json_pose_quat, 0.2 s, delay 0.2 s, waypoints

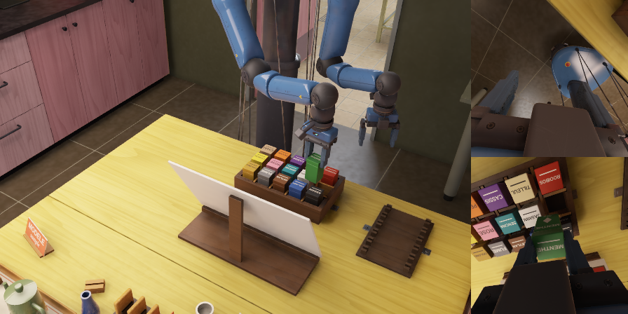R 490 119 182, 0 -1 -100, 58 82 -1, 44. L 300 340 127, 0 0 -100, 0 -100 0, 94. Base. Camera 1692 -43 1074, -80 -6 -60, -7 100 0
{"right": {"position": [0.490, 0.119, 0.182], "rotation": [0.000, -0.302, -0.953, 0.004], "gripper": 0.044}, "left": {"position": [0.300, 0.340, 0.127], "rotation": [0.001, -1.000, 0.001, -0.001], "gripper": 0.094}, "base": [0.000, 0.000, 0.000]}

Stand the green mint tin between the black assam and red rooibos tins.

{"right": {"position": [0.484, 0.143, 0.179], "rotation": [-0.001, -0.260, -0.966, -0.002], "gripper": 0.041}, "left": {"position": [0.300, 0.341, 0.127], "rotation": [0.002, -1.000, 0.002, -0.002]}, "base": [0.000, 0.001, 0.000]}
